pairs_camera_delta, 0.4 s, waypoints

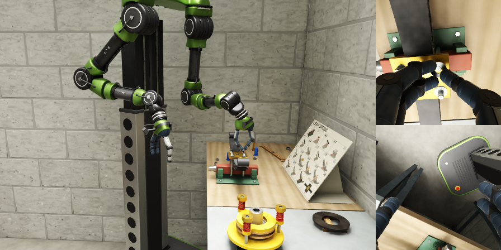R -111 126 1286, -1 97 24, -57 -20 80, 103, tips 0 -61 145, 12 59 147, -12 59 147. L 269 106 1468, 0 97 22, 97 6 -22, 2, tips 0 11 145, 12 -11 147, -12 -6 146. Base. Camera 1435, 1 -97 -23

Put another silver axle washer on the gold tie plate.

R: position x=+0 y=+0 z=+0 grip=+1 thumb thumb_x=+0 thumb_y=+0 thumb_z=+0 index index_x=+0 index_y=+0 index_z=-1 middle middle_x=+0 middle_y=+0 middle_z=-1 | L: position x=+0 y=+4 z=+1 rotation rx=-0.1 ry=+0.0 rz=+0.0 grip=-2 thumb thumb_x=+0 thumb_y=-6 thumb_z=-2 index index_x=+0 index_y=+7 index_z=-3 middle middle_x=+0 middle_y=+3 middle_z=-1 | base forward=+0 left=+0 turn_left=+0.0
